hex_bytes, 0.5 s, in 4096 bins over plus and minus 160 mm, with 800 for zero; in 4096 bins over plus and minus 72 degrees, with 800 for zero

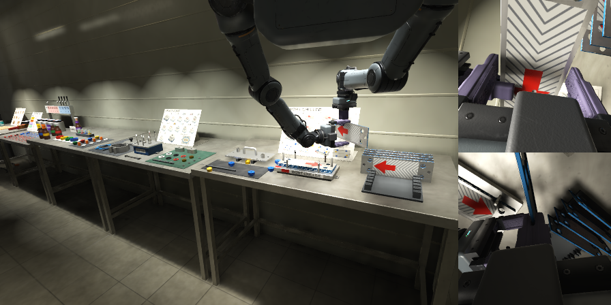R 527 275 1209, 0 100 0, 98 0 21, 3. L 525 311 1166, 98 -1 22, 1 100 1, 94. Base. Camera 505, -2 30 95, 100 8 0

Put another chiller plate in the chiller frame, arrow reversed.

800800800800800800FFF7FD7FF822803805801236800800800
